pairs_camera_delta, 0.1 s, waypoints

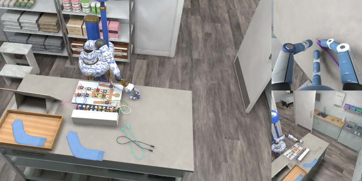R 14 48 2269, 65 66 38, -66 24 71, 24, tips 0 -20 147, 17 10 147, -18 10 147. Base. Camera 1796, 1 -65 -76

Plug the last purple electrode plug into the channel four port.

position x=-1 y=+13 z=+11 rotation rx=+0.0 ry=+0.3 rz=+0.4 thumb thumb_x=+0 thumb_y=+0 thumb_z=+0 index index_x=+0 index_y=+0 index_z=+0 middle middle_x=+0 middle_y=+0 middle_z=+0 | base forward=+0 left=+0 turn_left=+0.0
